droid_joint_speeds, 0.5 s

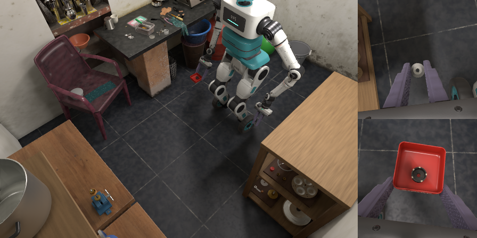R joints -37 28 -20 71 -72 -8 -75, 143 -351 426, 48 0 -88, 1 -100 0, 90. L joints -19 45 -63 72 -51 -27 -57, 125 365 417, 39 3 -92, 9 -100 0, 25. Torso joints 335. Base. Camera 1245 1058 2040, -31 -53 -79, -82 56 -5

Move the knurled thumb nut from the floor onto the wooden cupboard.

[0.00, -0.01, 0.01, 0.00, -0.02, 0.01, 0.01, 0.32, 0.00, 0.00, 0.00, 0.00, 0.00, 0.00, 0.00, 1.00, 0.000, 0.288, 0.002, 0.013]
